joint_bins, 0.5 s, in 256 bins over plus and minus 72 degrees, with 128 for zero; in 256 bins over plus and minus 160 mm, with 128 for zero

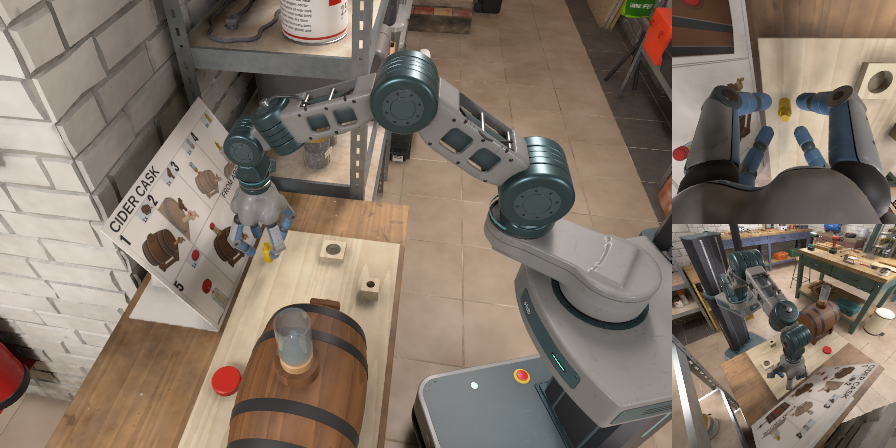R joints 49 -27 50 72 0 59 -135, 622 -302 67, 0 0 -100, -40 92 0, 51, tips 0 -35 157, 35 0 157, 0 35 157, -35 0 157. Torso joints 593. Base. Camera 598 399 812, -13 -69 -71, -98 19 -1

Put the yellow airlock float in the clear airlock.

128 128 129 128 128 127 128 55 128 133 127 123 128 127 128 123 127 133 128 127 128 128 128 128
